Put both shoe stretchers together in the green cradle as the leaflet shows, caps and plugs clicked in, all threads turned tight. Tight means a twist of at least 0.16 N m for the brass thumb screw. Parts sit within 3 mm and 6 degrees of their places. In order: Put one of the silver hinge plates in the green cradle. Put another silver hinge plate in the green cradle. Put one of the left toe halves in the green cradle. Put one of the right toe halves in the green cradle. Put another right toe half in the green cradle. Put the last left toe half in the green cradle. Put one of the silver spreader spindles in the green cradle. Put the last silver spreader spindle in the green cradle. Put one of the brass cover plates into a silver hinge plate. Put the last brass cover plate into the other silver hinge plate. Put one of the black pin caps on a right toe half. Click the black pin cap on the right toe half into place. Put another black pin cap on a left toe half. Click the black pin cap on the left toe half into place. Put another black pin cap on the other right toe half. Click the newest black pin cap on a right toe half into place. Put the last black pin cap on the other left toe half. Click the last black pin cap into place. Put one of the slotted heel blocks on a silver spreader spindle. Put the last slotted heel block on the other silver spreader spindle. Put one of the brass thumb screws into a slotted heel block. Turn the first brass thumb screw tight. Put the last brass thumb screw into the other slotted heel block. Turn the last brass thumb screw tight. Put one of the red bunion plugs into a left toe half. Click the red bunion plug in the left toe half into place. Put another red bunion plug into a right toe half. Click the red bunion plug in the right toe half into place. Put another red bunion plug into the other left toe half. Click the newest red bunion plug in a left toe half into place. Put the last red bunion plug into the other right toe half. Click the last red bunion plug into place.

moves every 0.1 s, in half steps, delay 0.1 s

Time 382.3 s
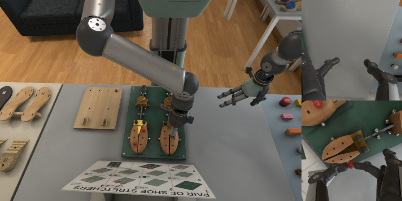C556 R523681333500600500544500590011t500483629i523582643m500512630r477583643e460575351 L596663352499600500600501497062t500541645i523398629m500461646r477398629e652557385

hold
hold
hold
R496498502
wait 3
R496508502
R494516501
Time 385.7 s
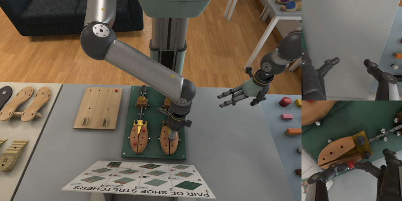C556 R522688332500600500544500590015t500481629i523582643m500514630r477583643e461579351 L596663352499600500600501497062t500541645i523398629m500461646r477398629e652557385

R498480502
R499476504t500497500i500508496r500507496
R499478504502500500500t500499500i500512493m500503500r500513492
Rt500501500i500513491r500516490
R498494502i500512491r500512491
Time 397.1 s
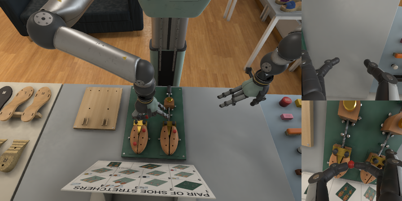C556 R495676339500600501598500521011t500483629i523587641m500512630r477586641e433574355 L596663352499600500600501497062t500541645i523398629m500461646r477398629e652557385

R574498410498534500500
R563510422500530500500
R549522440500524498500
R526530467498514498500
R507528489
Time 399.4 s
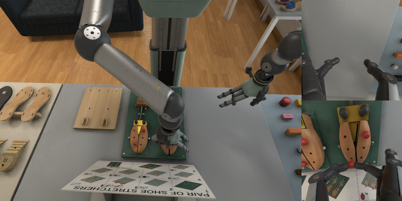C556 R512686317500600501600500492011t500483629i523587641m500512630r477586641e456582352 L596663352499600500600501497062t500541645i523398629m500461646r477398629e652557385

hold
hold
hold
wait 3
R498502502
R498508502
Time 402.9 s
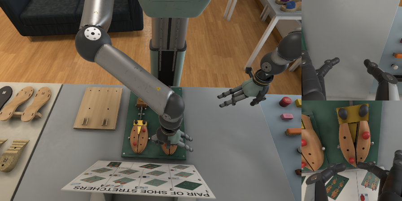C556 R512685317500600501600500492024t500478629i523601630m500520631r477601630e456582352 L596663352499600500600501497062t500541645i523398629m500461646r477398629e652557385

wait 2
Rt500503500m500496500
Rt500505500m500495500
Rm500495500
Rt500504500m500495500
Rt500503500m500495500
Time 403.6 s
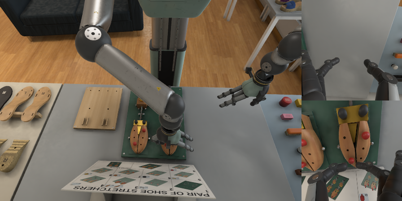C556 R512686317500600501600500492015t500482629i523602629m500515631r477602629e456582352 L596663352499600500600501497062t500541645i523398629m500461646r477398629e652557385

Rt500503500m500495500
Rt500503500m500495500
Rt500504500m500495500
R498506502t500504500m500495500
R498512502t500504500m500495500
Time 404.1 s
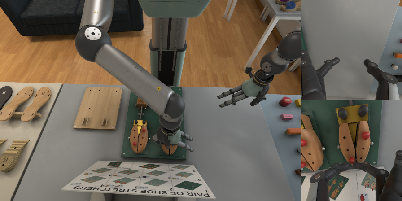C556 R512686317500600501600500492004t500486629i523602629m500508631r477602629e456582352 L596663352499600500600501497062t500541645i523398629m500461646r477398629e652557385

R498516502t500505500
R498518502t500505500
R499522504
R499526504
R500526502
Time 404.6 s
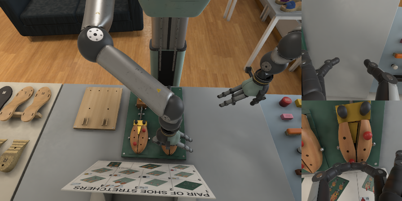C556 R512688317500600500600500492000t500490628i523602629m500505629r477602629e457583353 L596663353499600499600501497062t500541645i523398629m500461646r477398629e652557385

Rt500503501
hold
hold
R500508504t500495502m500508503
R500486504t500491502m500514503e498486496
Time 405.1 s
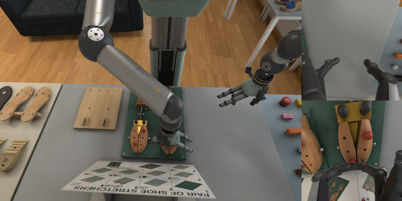C556 R512688317500600500600500492000t500490628i523602629m500505629r477602629e457584353 L596663353499600500600501497062t500541645i523398629m500461646r477398629e652557385

R500452504t500485503m500520502e491464491
R499418506t500486501m500517500e481452490
R496400513t500488500e477444491
R494398519t500490500m500508500e479424493
R491398523t500489501m500508502e481408494
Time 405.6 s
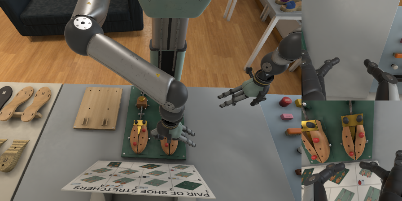C556 R512668319501600500600499492036t500473629i523602629m500527631r477602629e451569350 L596663353499600500600501497062t500541645i523398629m500461646r477398629e653557385

R486400532t500488507m500510507e480396498
R480410551502498500500t500487511m500511511e473396507
R476420569t500489513m500508512e464410515
R467442593t500489510m500511509e454432518
R461464608t500490506m500511505e450456518
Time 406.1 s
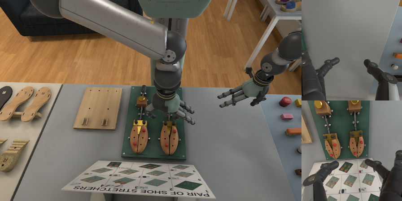C556 R506646334500600500600500493069t500456642i523602629m500543644r477602629e441544353 L596663352499600500600501497062t500541645i523398629m500461646r477398629e653557386

R458484616502498500500t500491502m500510502e450480516
R458498614e462496515
R463506605t500496499
R469512589502498502500t500498500m500502500
R481520557
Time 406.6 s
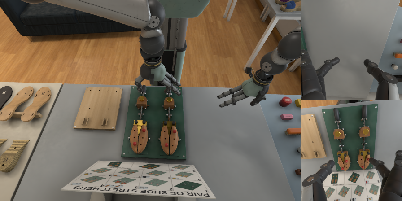C556 R496645364500600501600500494089t500446645i523602629m500552646r477602629e430542357 L596663352499600500600501497062t500541645i523398629m500461646r477398629e653557386

R491526523
R497520508500500500500
hold
hold
hold
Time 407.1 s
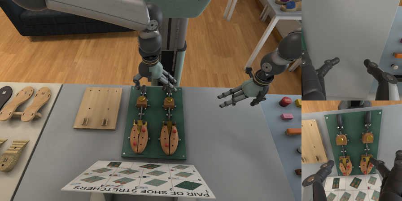C556 R495649366500600501600500495090t500445645i523602629m500553646r477602629e431545356 L596663352499600500600501497062t500541645i523398629m500461646r477398629e652557385

hold
hold
hold
hold
hold
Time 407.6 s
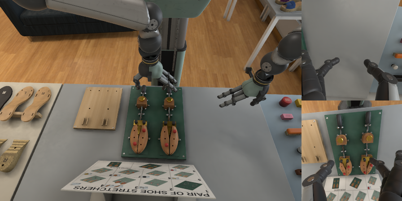C556 R495649366500600501600500495090t500445645i523602629m500553646r477602629e431545356 L596663352499600500600501497062t500541645i523398629m500461646r477398629e652557386

hold
hold
hold
hold
hold
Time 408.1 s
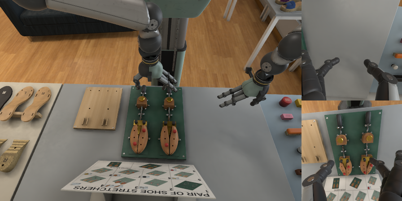C556 R495649366500600501600500495090t500445645i523602629m500553646r477602629e431545356 L596663352499600500600501497062t500541645i523398629m500461646r477398629e652557386

done
